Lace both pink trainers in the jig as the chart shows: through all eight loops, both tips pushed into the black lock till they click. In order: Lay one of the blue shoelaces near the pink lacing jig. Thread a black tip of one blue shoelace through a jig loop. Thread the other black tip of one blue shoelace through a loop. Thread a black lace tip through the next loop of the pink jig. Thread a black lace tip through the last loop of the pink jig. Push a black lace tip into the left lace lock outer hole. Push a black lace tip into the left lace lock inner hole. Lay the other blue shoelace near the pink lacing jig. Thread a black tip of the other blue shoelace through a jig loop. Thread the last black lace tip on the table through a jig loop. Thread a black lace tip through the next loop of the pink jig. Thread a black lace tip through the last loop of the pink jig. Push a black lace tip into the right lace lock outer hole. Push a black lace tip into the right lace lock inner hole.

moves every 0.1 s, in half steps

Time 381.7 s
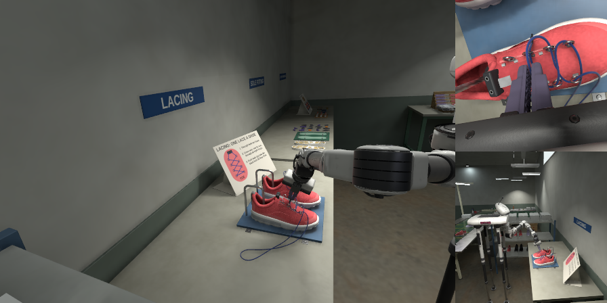C519 R557629462485590542586533461004e572550351

R497504494
R495508491
R490510489
R488512488
R490512487
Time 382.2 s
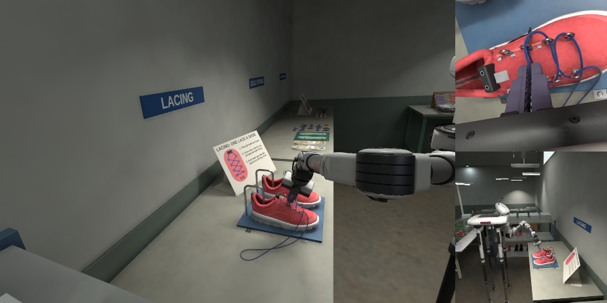C519 R555631460485590542586533461004e572552349

R492510489
hold
R498502498
hold
hold
R500500500500500500510
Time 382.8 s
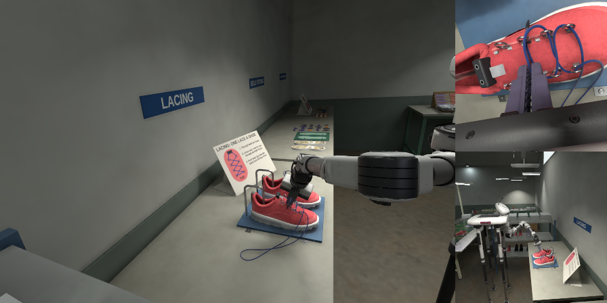C519 R554632459485590542586533461004e573553348

R500500500500500500508
hold
hold
hold
R501492496
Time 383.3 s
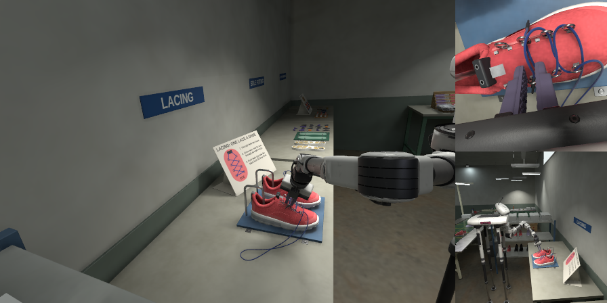C519 R554632459485590542586533461012e573553348

R503486493
R503482492
R503486493
R501492496
hold
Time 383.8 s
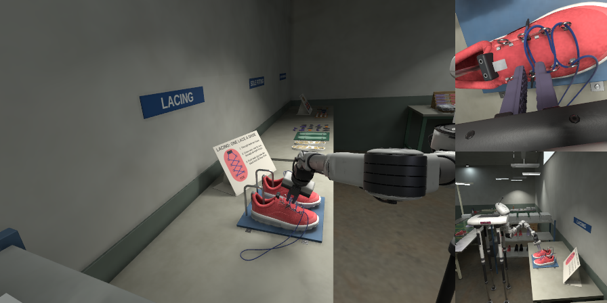C519 R555629457485590542586533461012e574551346

hold
hold
R493502493501506504507
R487506482501510508500
R480510475503512510500
R480514475503512510500
